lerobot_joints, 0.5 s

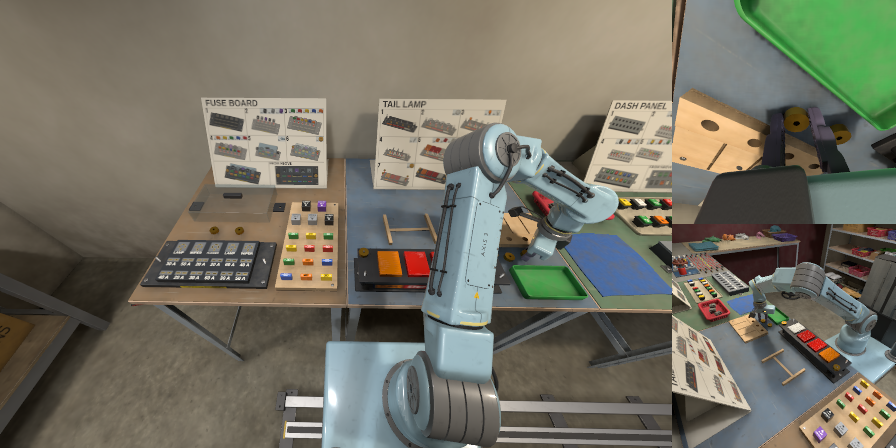R joints 6 53 -66 103 34 75 18, 411 -368 16, 0 1 -100, -76 65 0, 25. Torso joints 431. Base. Camera 18 186 575, 66 1 -76, 2 -100 0
{"j1.pos": 5.9, "j2.pos": 52.9, "j3.pos": -65.9, "j4.pos": 102.7, "j5.pos": 33.8, "j6.pos": 75.1, "j7.pos": 18.1, "grip.pos": 34, "t1.pos": 430.6, "forward.pos": 0.0, "left.pos": 0.0, "turn_left.pos": 0.0}

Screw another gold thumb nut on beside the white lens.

{"j1.pos": 4.4, "j2.pos": 48.5, "j3.pos": -69.1, "j4.pos": 99.8, "j5.pos": 26.2, "j6.pos": 80.9, "j7.pos": 19.1, "grip.pos": 20, "t1.pos": 430.9, "forward.pos": 0.0, "left.pos": -0.2, "turn_left.pos": 0.0}
